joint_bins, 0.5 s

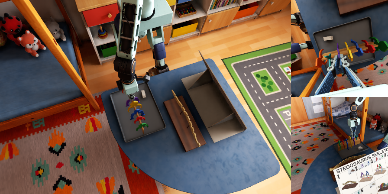R joints 18 37 -11 108 12 36 53, 451 -213 130, 1 0 -100, 100 1 1, 5. Torso joints 329. Base. Camera 824 -275 949, -38 15 -91, 35 94 0

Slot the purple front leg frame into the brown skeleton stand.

127 123 127 128 127 132 129 0 128 128 128 128
